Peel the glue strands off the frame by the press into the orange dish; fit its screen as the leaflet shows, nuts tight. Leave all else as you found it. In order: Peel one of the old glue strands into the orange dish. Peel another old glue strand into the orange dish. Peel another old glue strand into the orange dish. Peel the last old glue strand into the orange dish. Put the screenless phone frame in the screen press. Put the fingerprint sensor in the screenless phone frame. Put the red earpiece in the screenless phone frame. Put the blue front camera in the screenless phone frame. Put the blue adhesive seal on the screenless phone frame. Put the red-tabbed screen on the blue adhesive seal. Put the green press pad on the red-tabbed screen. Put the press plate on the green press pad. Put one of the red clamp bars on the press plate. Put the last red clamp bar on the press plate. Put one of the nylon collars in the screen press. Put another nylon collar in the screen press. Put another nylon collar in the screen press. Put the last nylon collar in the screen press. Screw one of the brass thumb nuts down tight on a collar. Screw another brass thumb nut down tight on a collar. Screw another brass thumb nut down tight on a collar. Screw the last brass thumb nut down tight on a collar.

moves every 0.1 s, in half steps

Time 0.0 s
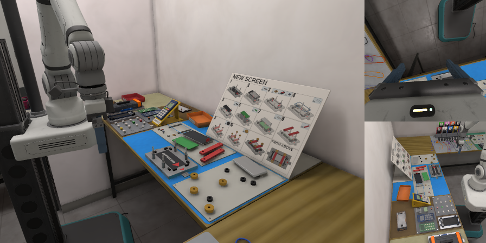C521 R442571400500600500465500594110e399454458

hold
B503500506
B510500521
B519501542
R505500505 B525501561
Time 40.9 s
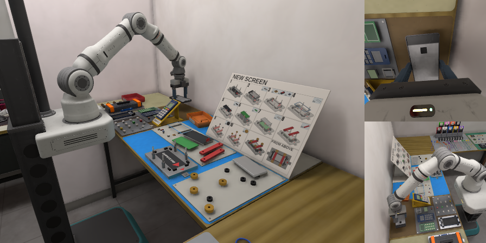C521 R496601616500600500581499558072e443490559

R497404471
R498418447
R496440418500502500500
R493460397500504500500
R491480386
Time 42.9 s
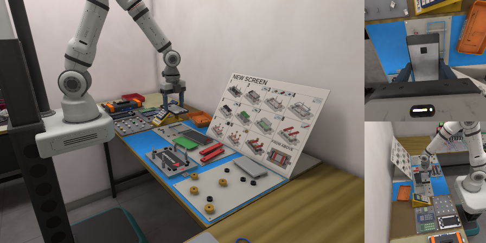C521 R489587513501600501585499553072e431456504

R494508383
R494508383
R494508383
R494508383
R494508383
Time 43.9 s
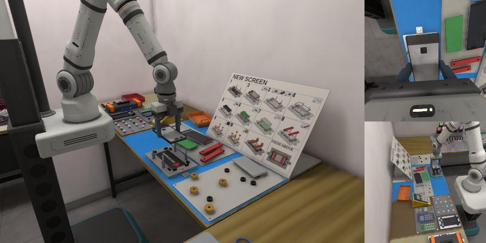C521 R485594457501600501585499553072e435460478

R501574465
R501576484
R499566494
R500550500
R500528500
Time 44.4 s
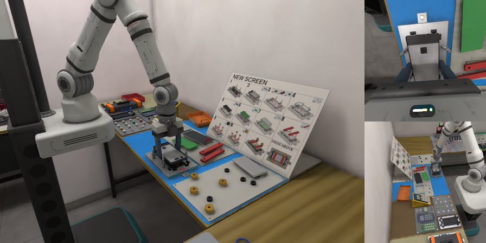C521 R485611452500600500585500553072e446470470

hold
hold
hold
hold
R500500500
R502504502
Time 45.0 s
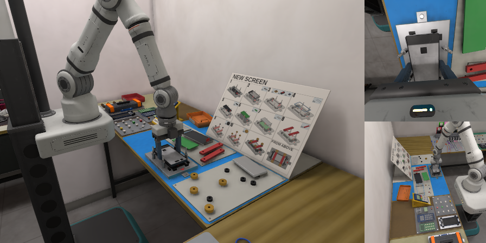C521 R485612452500600500585500553072e447471470

R504508503
R502508500
R500508500
R500508500
R500508500
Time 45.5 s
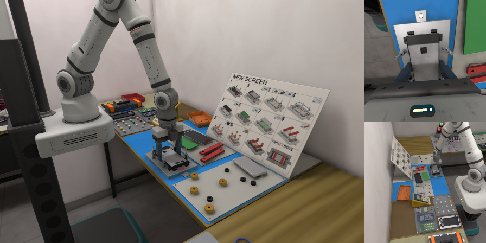C521 R485615452501600500585499553072e449472469

R500508500
R500506500
R500504500
hold
hold
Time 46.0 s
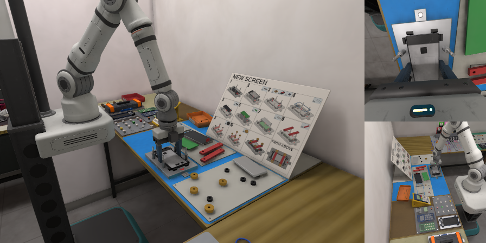C521 R485616452500600500585500553072e450473469

R500500500502500500510
hold
hold
R500500500500500500500
hold
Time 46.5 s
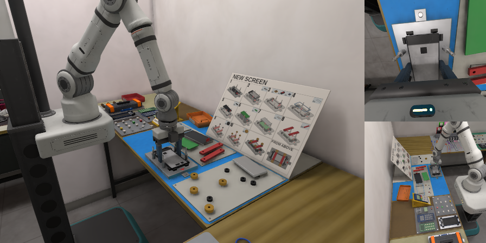C521 R485616452500600500585500553072e450473469

hold
hold
hold
hold
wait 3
R500478500
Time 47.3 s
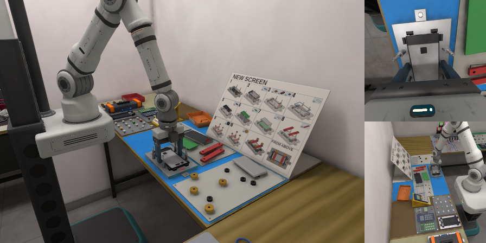C521 R485616452500600500585500553082e450473469

R500454500
R499428506
R499418516500500500460
R501430545500500500460
R503454578500500500460
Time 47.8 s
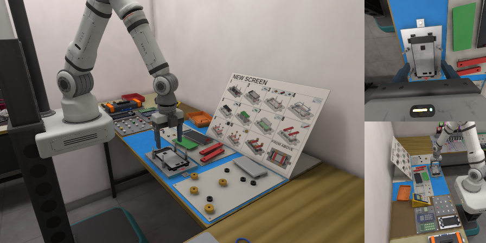C521 R485600456501600500585499553080e439463476

R505488603500500500460
R505508613500500500460
R502522615502500500460
R504524617502500500468
R504526617
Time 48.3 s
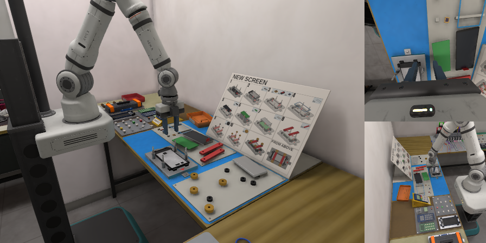C521 R487602483500600500585500553035e441462490

R504524617500500500500
R503526613
R504526605
R503528578
R503526549
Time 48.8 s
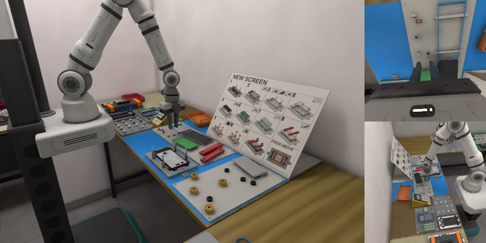C521 R488608509500600500585500553021e447466505

R502518521
hold
R500500500
hold
hold
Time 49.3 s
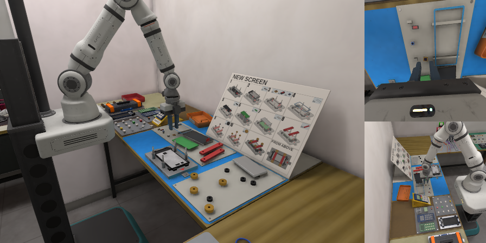C521 R488610512500600500585499553021e448467506

R500510502500514500500
R499520504500524500500
R499526504500522500500
R500526502500512500500
R500516500
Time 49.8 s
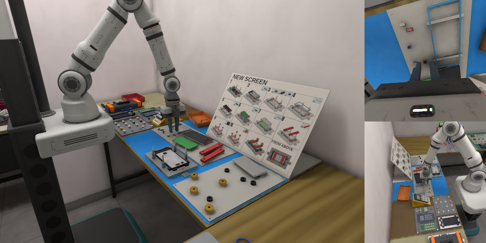C521 R488615513500600500591500542021e452470507

R500506500500502500500
hold
hold
R500500500
hold
hold
R500500500
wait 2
R500504500
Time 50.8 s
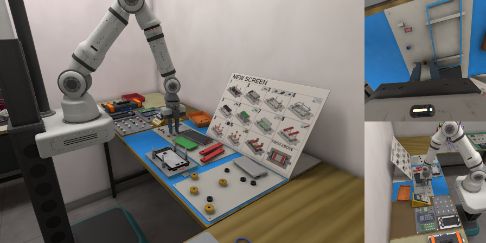C521 R488616513500600500591500541021e453471507

R500508500
R500512500
R500512500
R500510500
R500506500
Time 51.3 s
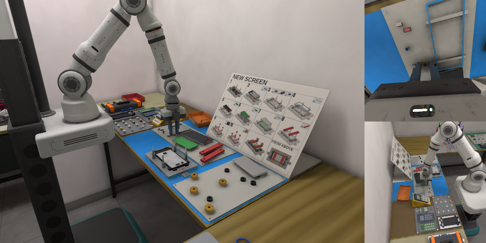C521 R488618513500600500591500541021e455473508

hold
hold
R500500500500500500488
hold
hold
hold
